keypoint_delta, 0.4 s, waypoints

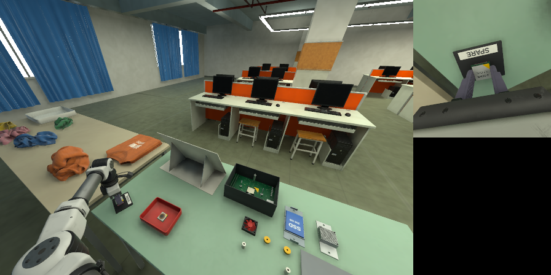R -453 634 450, -1 100 -1, 65 0 -76, 33. Base. Camera 670, 0 51 86, 100 0 0

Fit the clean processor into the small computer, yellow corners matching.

R641442450500500495497501507 B500500500
